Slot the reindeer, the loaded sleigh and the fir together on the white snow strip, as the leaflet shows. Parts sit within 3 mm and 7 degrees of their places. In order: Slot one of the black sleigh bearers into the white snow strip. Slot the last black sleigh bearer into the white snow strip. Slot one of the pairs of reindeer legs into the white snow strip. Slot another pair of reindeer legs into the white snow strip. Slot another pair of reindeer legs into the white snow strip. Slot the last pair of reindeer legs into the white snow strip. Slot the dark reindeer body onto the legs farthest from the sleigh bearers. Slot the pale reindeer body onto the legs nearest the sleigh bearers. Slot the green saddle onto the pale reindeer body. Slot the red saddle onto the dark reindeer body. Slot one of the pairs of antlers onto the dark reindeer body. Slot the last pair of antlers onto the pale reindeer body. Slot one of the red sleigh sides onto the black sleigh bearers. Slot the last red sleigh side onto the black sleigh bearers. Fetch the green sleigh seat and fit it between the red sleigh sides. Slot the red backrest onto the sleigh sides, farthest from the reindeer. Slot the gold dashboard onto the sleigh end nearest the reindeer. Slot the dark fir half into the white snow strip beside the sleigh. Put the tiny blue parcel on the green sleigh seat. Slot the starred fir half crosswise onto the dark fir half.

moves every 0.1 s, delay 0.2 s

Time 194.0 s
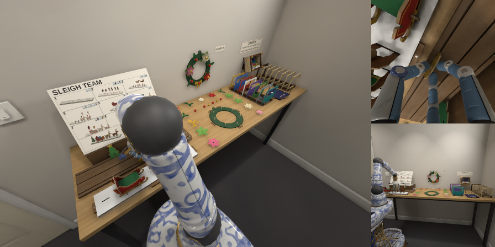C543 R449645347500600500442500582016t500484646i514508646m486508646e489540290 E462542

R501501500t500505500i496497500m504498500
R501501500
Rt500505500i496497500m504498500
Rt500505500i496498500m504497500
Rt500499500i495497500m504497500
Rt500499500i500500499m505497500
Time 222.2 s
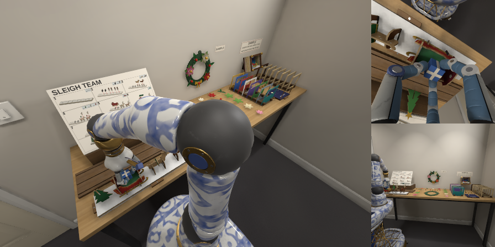C543 R445630315498600497419496442028t500481645i521511646m479511646e511535279 E462542

R500509500
R500506500
R500504500
hold
hold
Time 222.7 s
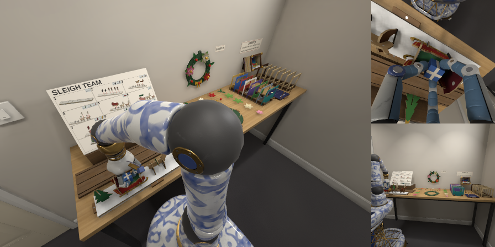C543 R445635315498600497419496442028t500481646i521511646m479511646e508536279 E462542

Rt500502499
hold
Ri494499498m506498498
R500501500t500501500i498500500m502499500
Rt500499500i501500500m499500500
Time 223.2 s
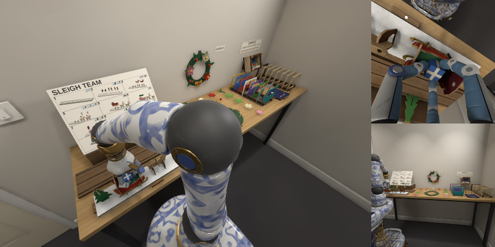C543 R444635315498600497419496442028t500481646i521511646m479511646e508536279 E462542

Rt500498500i501500500m499501500
Rt500497500i502501500m498501500
Rt500497500m498502500
R500499500t500493500i504503500m496503500
Ri503502500m497502500
R500498500t500495501i501502500m499501500
